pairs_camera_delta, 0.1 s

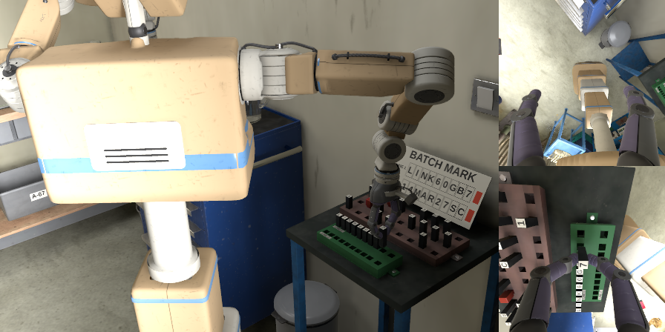R 338 165 1369, 5 91 42, -82 28 -50, 8, tips 0 -11 145, 0 13 146. L -271 -210 1555, 7 90 44, 99 -3 -11, 126, tips 0 75 146, 0 -74 147. Base. Camera 859, -8 -90 -44

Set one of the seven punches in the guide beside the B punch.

R: position x=+2 y=+5 z=+4 grip=-8 thumb thumb_x=+0 thumb_y=+19 thumb_z=-11 index index_x=+0 index_y=-31 index_z=-18 | L: position x=+0 y=+0 z=+0 rotation rx=-0.1 ry=+0.0 rz=+0.0 | base forward=+0 left=+0 turn_left=+0.0
